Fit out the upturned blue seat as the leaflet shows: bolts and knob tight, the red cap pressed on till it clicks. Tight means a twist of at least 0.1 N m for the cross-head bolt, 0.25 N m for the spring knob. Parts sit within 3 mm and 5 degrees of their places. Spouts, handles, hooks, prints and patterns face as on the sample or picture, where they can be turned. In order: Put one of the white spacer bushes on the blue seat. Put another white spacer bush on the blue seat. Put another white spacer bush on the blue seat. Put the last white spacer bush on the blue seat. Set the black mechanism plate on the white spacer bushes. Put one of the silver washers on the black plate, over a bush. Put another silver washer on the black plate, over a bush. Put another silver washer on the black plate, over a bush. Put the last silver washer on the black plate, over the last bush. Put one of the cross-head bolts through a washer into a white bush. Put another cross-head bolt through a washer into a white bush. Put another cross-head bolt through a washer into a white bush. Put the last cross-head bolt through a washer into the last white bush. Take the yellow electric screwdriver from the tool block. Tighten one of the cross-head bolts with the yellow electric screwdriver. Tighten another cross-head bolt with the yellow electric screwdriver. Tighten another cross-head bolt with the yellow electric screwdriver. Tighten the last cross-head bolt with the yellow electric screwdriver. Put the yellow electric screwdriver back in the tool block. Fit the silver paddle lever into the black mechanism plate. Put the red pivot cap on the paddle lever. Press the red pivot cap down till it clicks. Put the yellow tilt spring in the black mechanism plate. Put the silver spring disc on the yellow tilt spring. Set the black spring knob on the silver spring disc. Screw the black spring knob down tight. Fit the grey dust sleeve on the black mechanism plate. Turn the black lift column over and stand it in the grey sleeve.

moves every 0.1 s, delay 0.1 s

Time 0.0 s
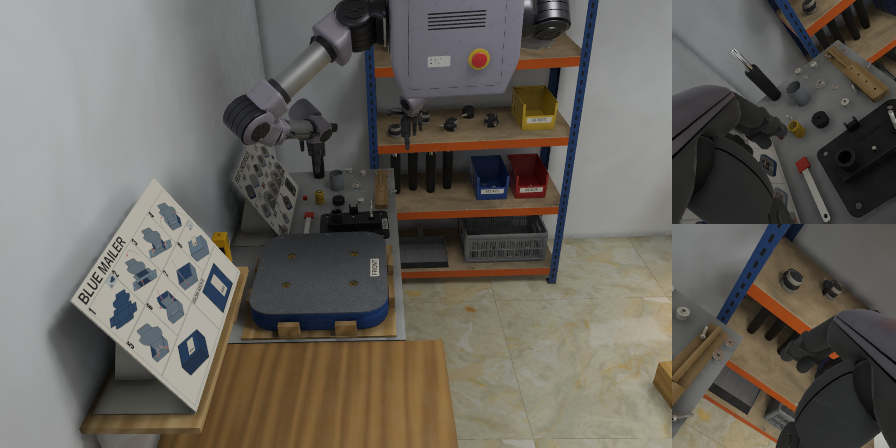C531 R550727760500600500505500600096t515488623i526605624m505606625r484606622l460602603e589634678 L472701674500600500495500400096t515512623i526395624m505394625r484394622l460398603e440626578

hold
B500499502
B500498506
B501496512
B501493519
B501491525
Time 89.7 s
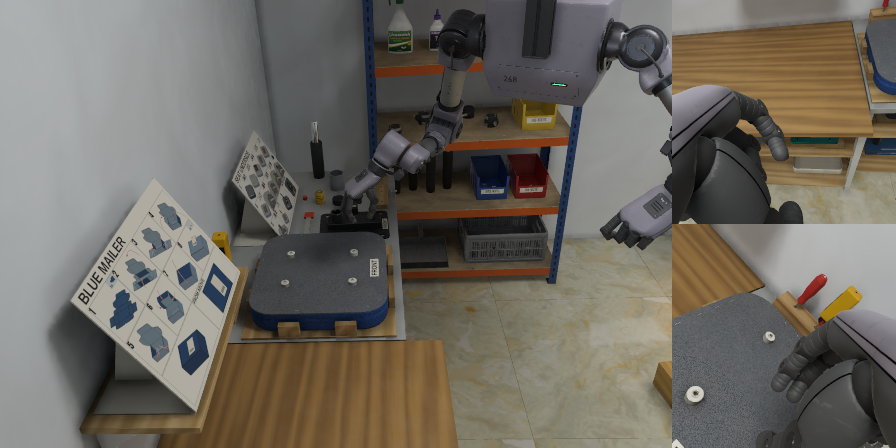C531 R503720618499600500404500474033t515523624i523571625m505571626r489540566l473538559e573684692 L632670501501591542592483535020t516478608i523429610m505457574r489460566l473462560e704663539

R504500509500481499500
R504500509499482499500
R504500509499482500500
R504500509500482500500
R504500507500483500500
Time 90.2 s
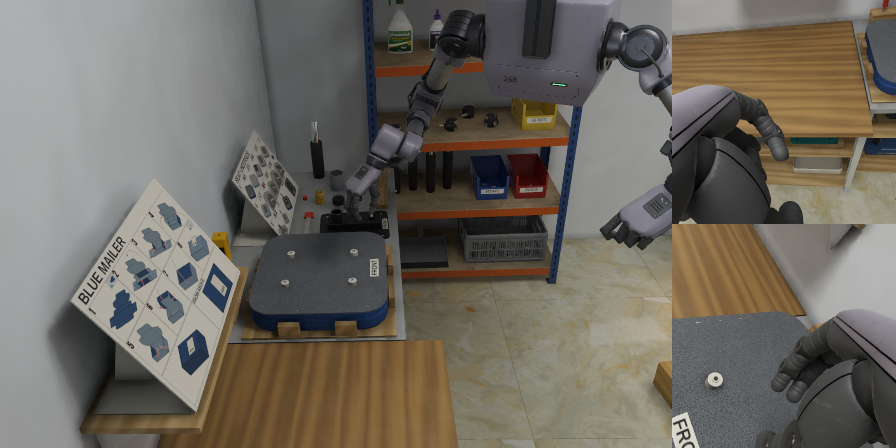C531 R505720623500600500419500442033t515523624i523571625m505571626r489540566l473538559e559669712 L632670501501591542592482535020t516478608i523429610m505457574r489460566l473462560e704663539

R503500506500485500500
R503500506500488499500
R502500504500491499500
R501500502
hold
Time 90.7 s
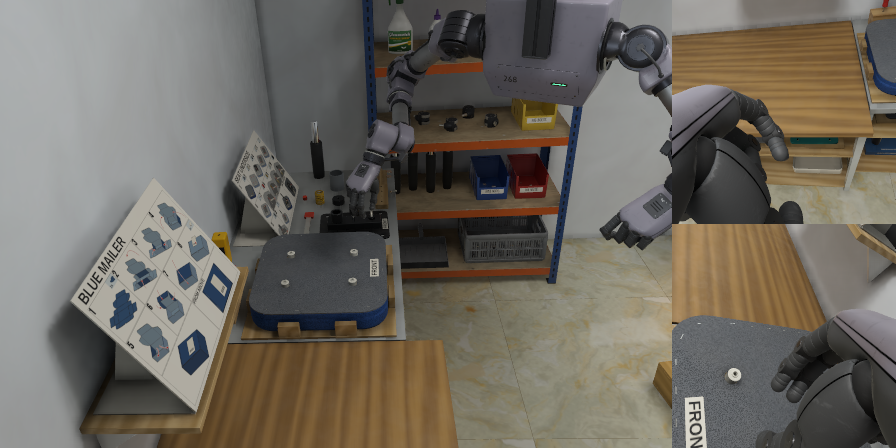C531 R507720627500600501436500423033t515523624i523571625m505571626r489540566l473538559e543651722 L632670501501591542592483535020t516478608i523429610m505457574r489460566l473462560e704663539

R501500500499500500500
R500500500
hold
Ri500501501
Rt500496501i500505502m500502500r500500501
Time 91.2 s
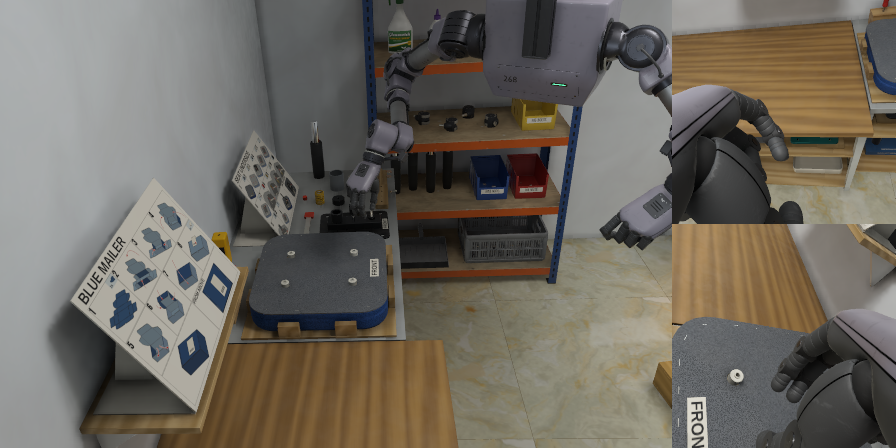C531 R507720627500600499437500422033t515523624i523571625m505571626r489540566l473538559e542649722 L632670501501591542592482535020t516478608i523429610m505457574r489460566l473462560e704663539

Rt500486502i501516503m500511502r500498513l501498506
Rt500474501i502523501m500523502r500510539l500500526
Rt500471498i503528497m500530500r497547554l496525546
Rt500478496m500523498r495564541l489555540
Rt500489497m500514497r496548517l488559518
Rm500505499r498522500l492537499
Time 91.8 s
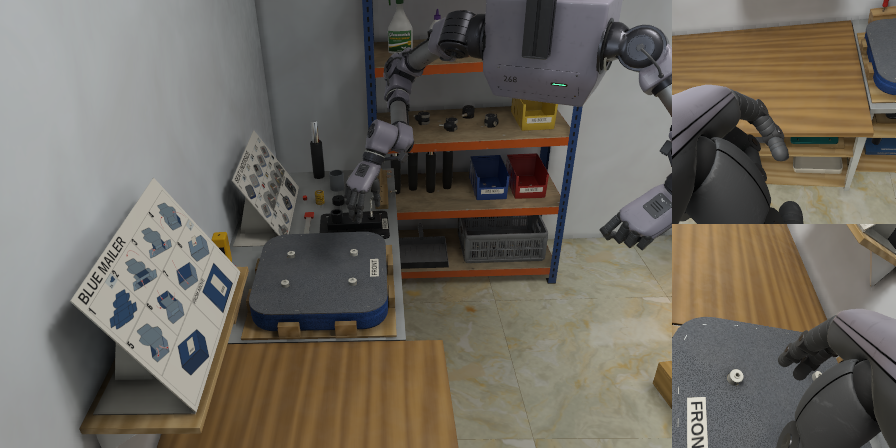C531 R507720627500600500437500423094t515492624i526602625m505601627r486578623l469560607e542649722 L632670501501591542592482535020t516478608i523429610m505457574r489460566l473462560e704663539

Ri500501500r499511498l497516494
Rl498508496
B498498500
Rl499504498 B492492500
B484484500
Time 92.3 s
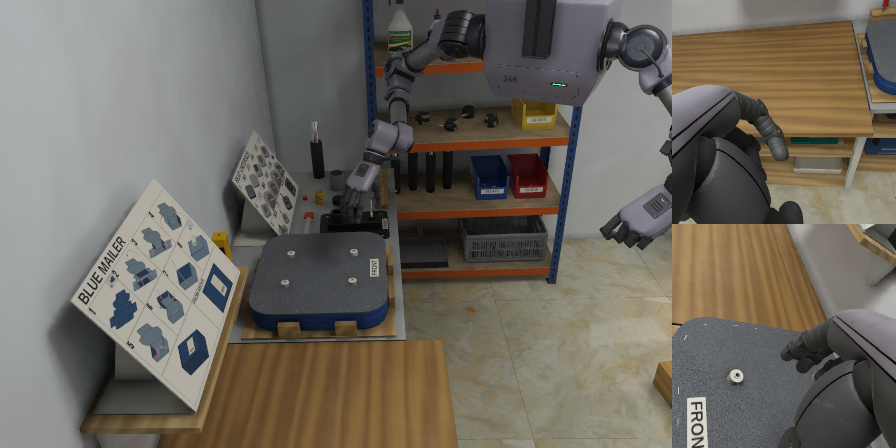C531 R507720627500600499437500423096t515488623i526606624m505606626r484606622l461601604e542649723 L632670501501591542592482535020t516478608i523429610m505457574r489460566l473462560e704663539

B476476500
B468469501
B462462501
B457457501
B455455501
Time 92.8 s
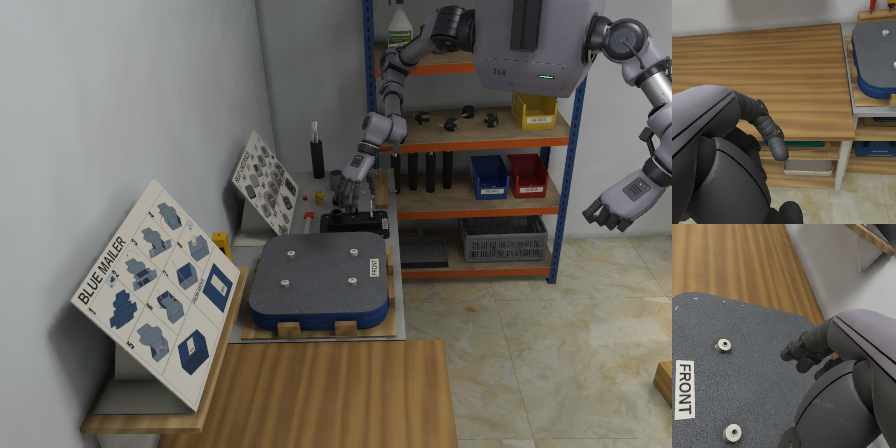C531 R504720642500600499437500422096t515488623i526605624m505606626r484606622l460602603e538649742 L629670517501591542592482535020t516478608i523429610m505457574r489460566l473462560e700663558

B453454501
B453453501
B455455501
B458459501
B462463501
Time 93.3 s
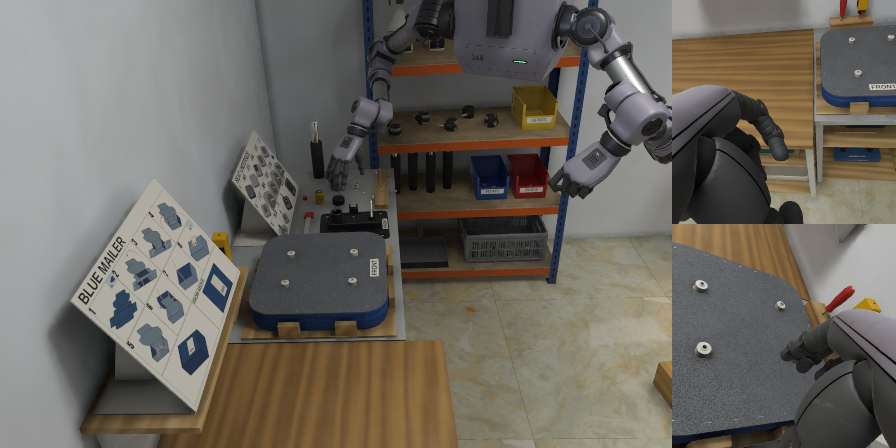C531 R497720677500600500437500422096t515488623i526605624m505606626r484606622l460602603e531649776 L622671552501591542592482535020t516478608i523429610m505457574r489460566l473462560e693663593

B468468501
B476475500
B484484500
B492492500
hold
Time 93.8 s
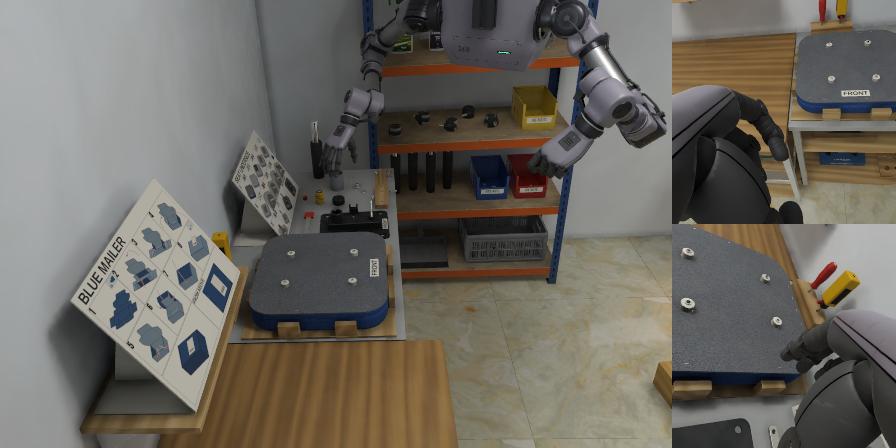C531 R492720702500600500437500422096t515488623i526605624m505606626r484606622l460602603e526649797 L617671577501591542592483535020t516478608i523429610m505457574r489460566l473462560e689663615

hold
hold
hold
hold
hold
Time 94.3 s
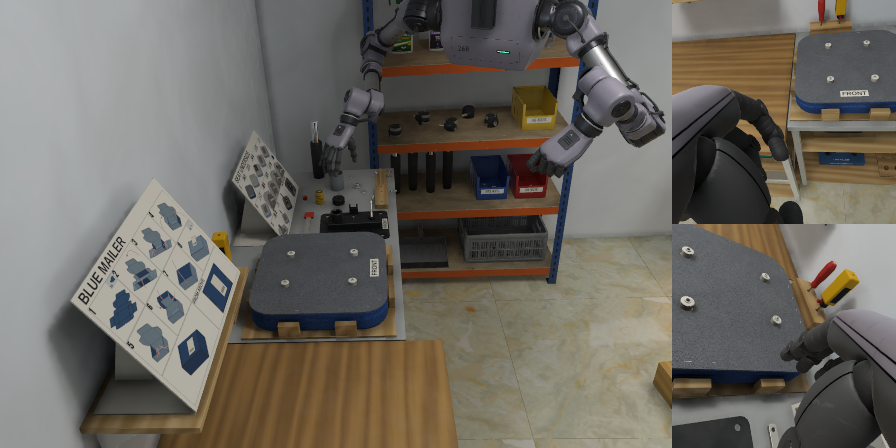C531 R492720702500600500437500422096t515488623i526605624m505606626r484606622l460602603e526649798 L617670577501591542592482535020t516478608i523429610m505457574r489460566l473462560e688663616

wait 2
R500500502500497500500t500506502i500499501m500499500r500499500l500499500 L496502491500499502500
R501501504500492500500t500510502i500496501m500496500r500496500l501497502 L491505481499498504500
R501507507500488500500t500509501i499493501m500492500r501493500l501495503 L484508473498497506500
R502516508501487500500i499493501m500490500r501491500l502493504 L481511469498496506500
R504529507501486500500t500502500m500496500r500496500 L479514467498496506500
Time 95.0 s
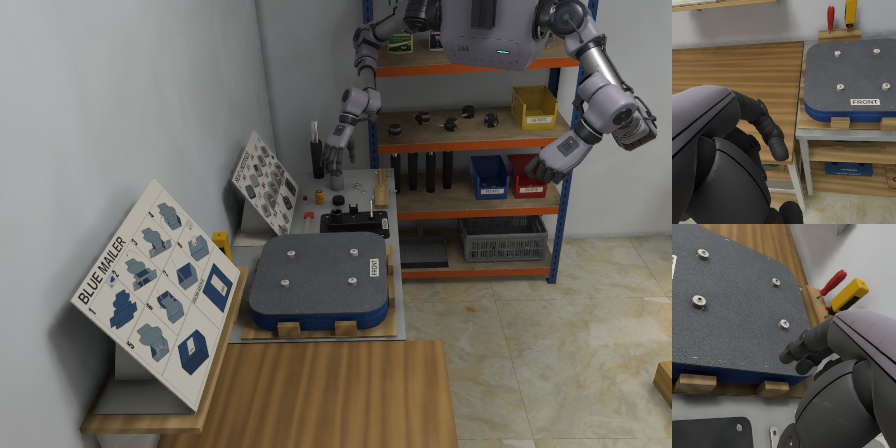C531 R492720703500600500444500417093t515495625i526602625m505604626r484603622l461600604e519642799 L614672572496591542592486537020t516478608i523429610m505457574r489460566l473462560e682665615

R504540507500485500500t500501500i500496500m500496500r500496500l501497501 L475516466498497507500
R504545507499484500500t500504501i500499500m500501500 L471518469498498506500
R503546507500483500500t500499500i500501500m500500499r500501500l500502499 L466520473499499504500
R503546507500483500500t500500499i500499500m500498500r500499500l500500501 L461521478499501503500
R504546507500483500500t500502500m500499500 L457522483498503502500
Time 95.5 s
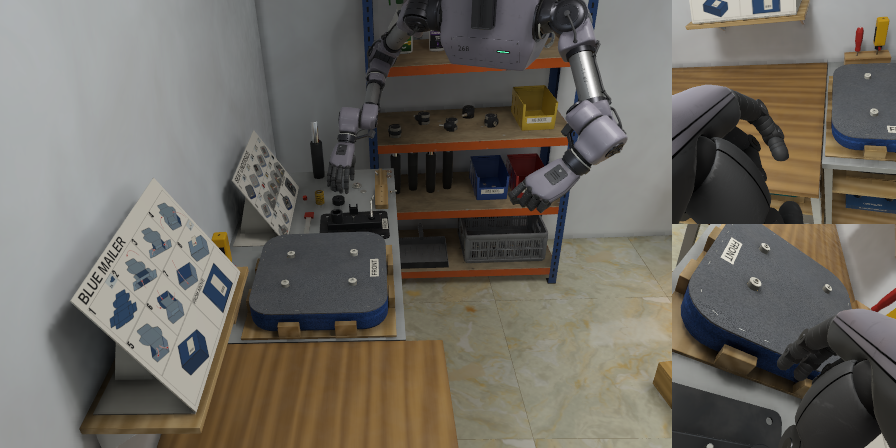C531 R494739707500600500468500405081t515500625i525595626m505596626r485595622l462594607e534658795 L600680556484590540591498542020t516478608i523429610m505457574r489460566l473462560e659669612

R504540507500485500500t500508500i500496500m500498500 L454522490498504501500
R503531505500488500500t500499500i500500499l500501500 L454520496499505500500
R502522504500491500500l500501500 L454518502499507499500
R501516503500494500500i500501500 L452517506498508499500
R500508502501497500500 L453515511497509498500
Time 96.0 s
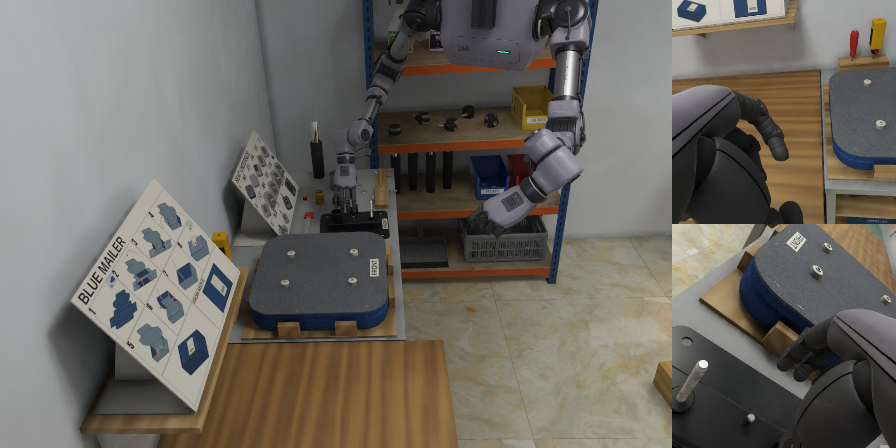C531 R496761710500600500495500400078t515501625i525594625m505594625r485595622l462594607e537668787 L574693551486590541594500533020t516478608i523429610m505457574r489460566l473462560e633665611

R500503501 L453513516497511497500
L454510520497512497500
L454508524497513497500
L456507527497514496500
L459505528496514496500
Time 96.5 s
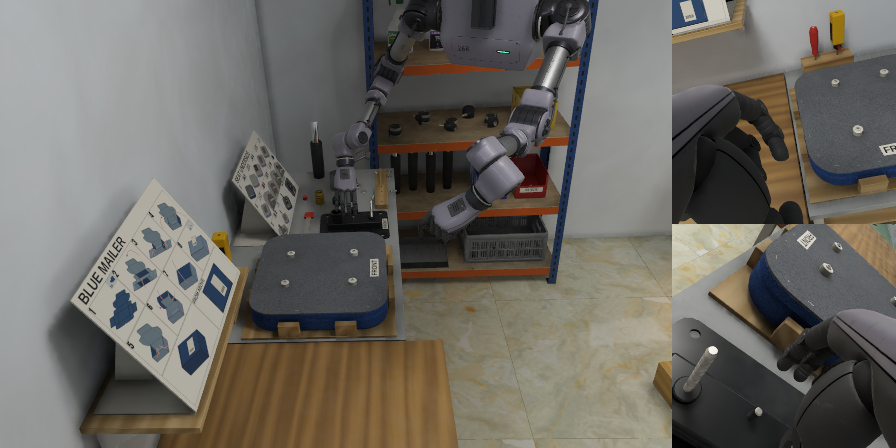C531 R496763711500600500498500400080t515499624i525594626m505594625r485595622l463592608e537669786 L552699559497592539599497516020t516478608i523429610m505457574r489460566l473462560e612656614

L465503526496513496500
L474502522497511497500
L482500517497509498500
L487500513498506499500
L493501507499503499500
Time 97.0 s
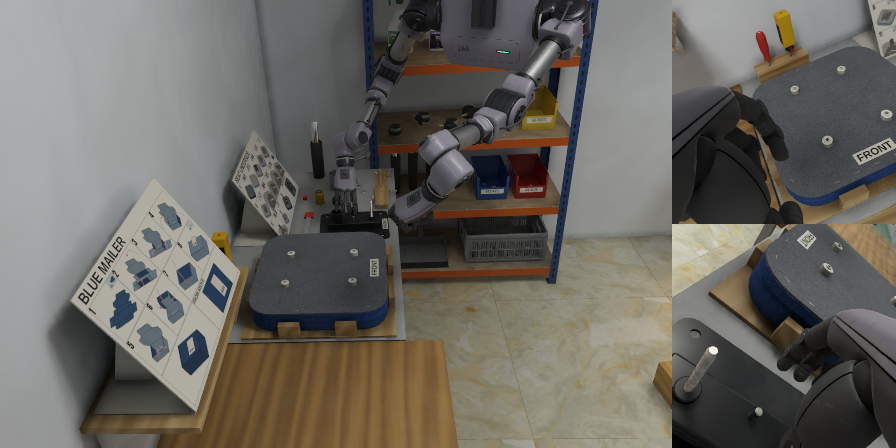C531 R496763711500600500498500400080t515499624i525594626m505594625r485595622l463592608e537669786 L534701573512594531599491491020t516478608i523429610m505457574r489460566l473462560e598646618

hold
hold
hold
hold
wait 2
L500500499
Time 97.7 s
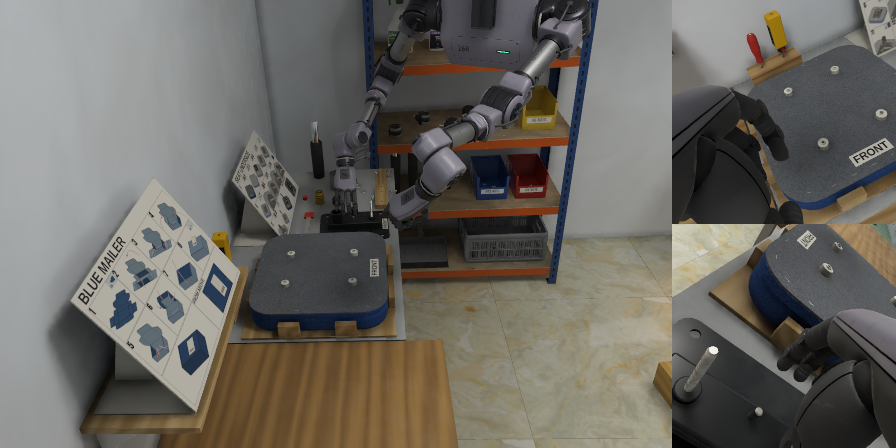C531 R496763711500600500498500400080t515499624i525594626m505594625r485595622l463592608e537669786 L532701575513594530599490488020t516478608i523429610m505457574r489460566l473462560e596645619

hold
hold
hold
R500507500t500501500m500499500l500499501
R500516500t500504500i500497500m500495500r500496500l501497501
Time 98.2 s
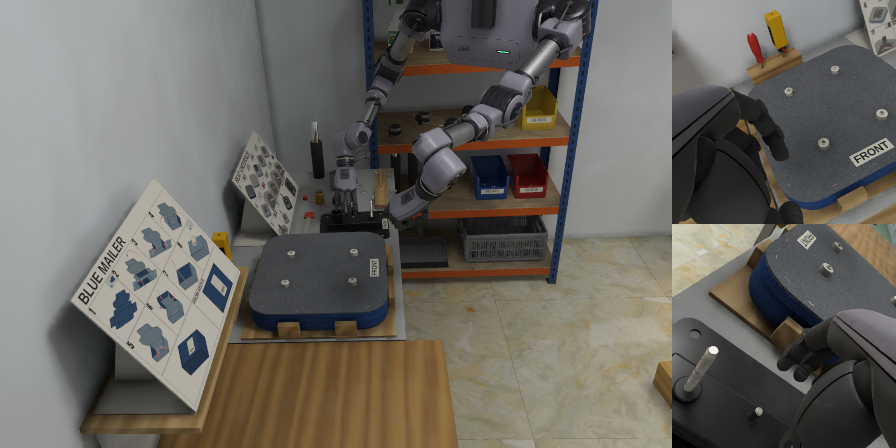C531 R496764711500600500498500400080t515499624i525594626m505594625r485595622l463592608e537669786 L532701575513594530599490488020t516478608i523429610m505457574r489460566l473462560e596644619

R501524499t500505500i500496500
R501528500499499500500r500496500
R501528500t500503500i500499500
R500524500500500500500t500508500i500497500m500498500
R500517500t500501500i500501500m500499500r500499500
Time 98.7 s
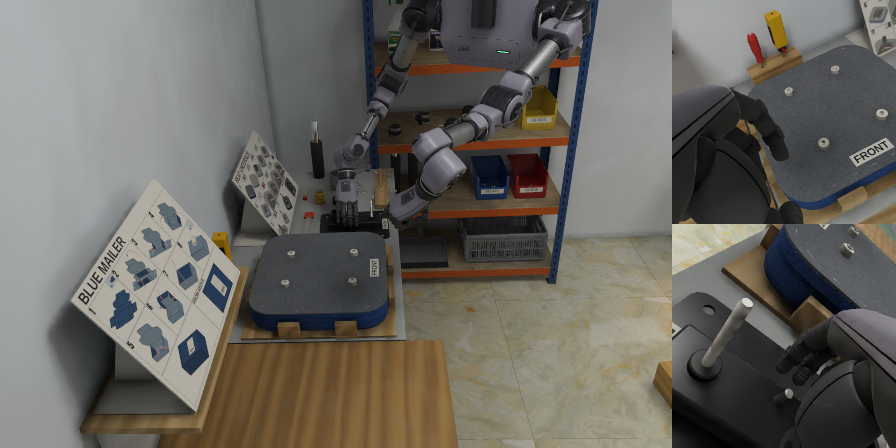C531 R496777711500600499499499400070t515505624i524590626m505590625r485590622l463589609e539676778 L532701575513594530599490488020t516478608i523429610m505457574r489460566l473462560e596645619

R500510500t500498500i500499500
Rm500501500
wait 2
Rt500501500i500499500m500498500r500499500l501497500
Rt500505500i500496500m500495500r500496500l501494500
Rr500496500
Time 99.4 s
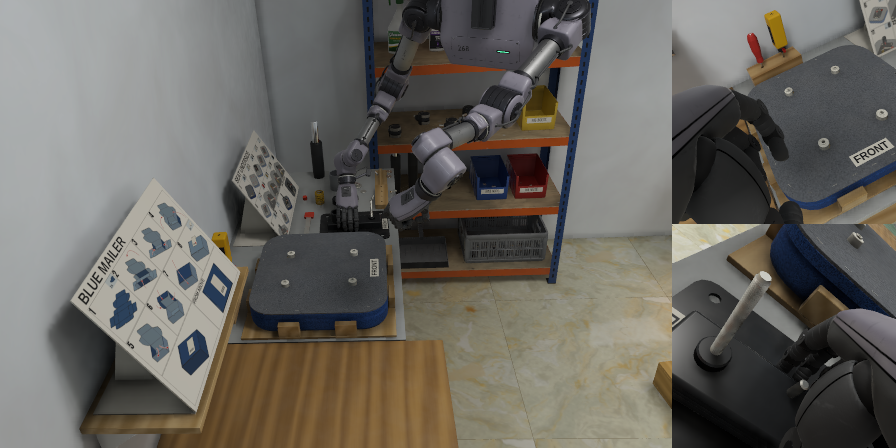C531 R496781711500600500499500400070t515504624i524589626m505589625r485589622l463588609e540678774 L532701575513594530599490488020t516478608i523429610m505457574r489460566l473462560e596645619

Rt500504500i500496500m500495500r500496500l501495500
Rt500504500i500496500m500495500r500495500l501494500
Rt500504500i500496500m500495500r500495500l501494500
Rt500504500i500496500m500495500r500495500l501494500
Rt500499500i500495500m500495500r500495500l500500501
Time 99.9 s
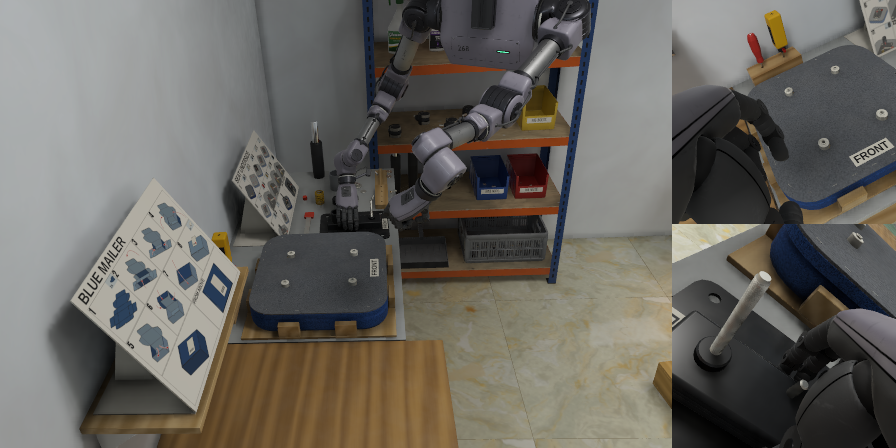C531 R496781711500600500499500400057t515510624i524583626m505582625r486583622l465579609e540678774 L532701575513594530599490488020t516478608i523429610m505457574r489460566l473462560e596644619

Ri500495500m500500501r500495500
Ri500495500m500501500r500495500
Rt500509499m500497499r500499500l499502500
R500501502t501526496i499488498m500492498r500496499
Rt503541489i498480495m500488497r500494499l499501500
Rt504543487i498476494m500487497r501492498
Rt504544486i498475493m500485496
